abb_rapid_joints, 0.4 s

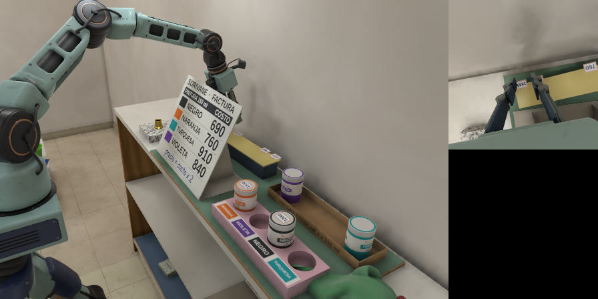R joints -45 60 -52 66 47 54 173, 717 219 115, 35 1 -94, 5 -100 1, 37. Torso joints 363. Base. Camera 69 -786 597, 46 76 -46, 86 -51 1
MoveAbsJ [-45.4,59.7,-52.1,65.7,47.2,53.5,173.4], vmax, fine, tool0;
g_MoveTo 36.9;
Set_torso [363.0];
Set_base [0.0,0.0,0.0];

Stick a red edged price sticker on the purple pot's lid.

MoveAbsJ [-46.1,62.7,-53.0,65.3,50.7,52.4,172.7], vmax, fine, tool0;
